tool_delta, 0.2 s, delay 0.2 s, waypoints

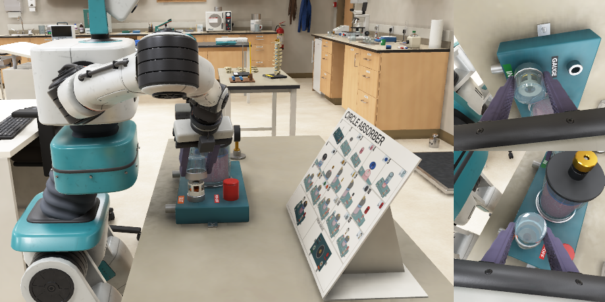R -81 381 1111, -18 81 56, 96 0 30, 54. L -94 434 1366, 2 92 -40, 100 0 4, 54. Base. Camera 506, 0 29 96, 100 1 0

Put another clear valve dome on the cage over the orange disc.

R498498501500500500492 L500500500500500500493 B500500500
